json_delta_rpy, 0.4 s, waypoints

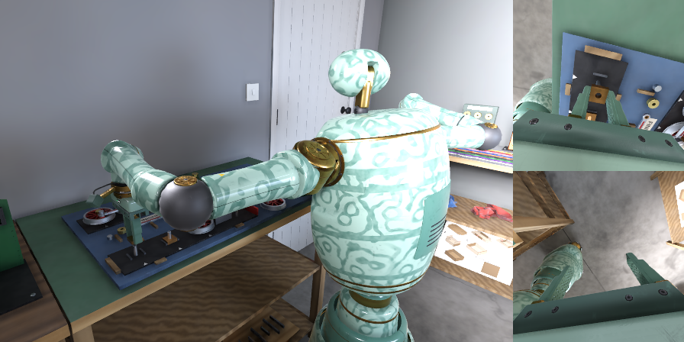R 169 -530 132, 2 -2 -100, -27 -96 1, 98. L 404 542 73, 0 -1 -100, 100 0 0, 29. Base. Camera -324 817 508, 67 -66 -33, -70 -72 1

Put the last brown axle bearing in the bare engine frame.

{"right": {"position": {"x": 0.2, "y": -0.4, "z": 0.0}}, "left": {"position": {"x": -0.3, "y": 0.9, "z": -4.9}, "rotation": {"roll": 0.1, "pitch": 0.0, "yaw": 0.1}, "grip": 0.13}, "base": {"forward": -0.1, "left": 0.1, "turn_left": 0.0}}
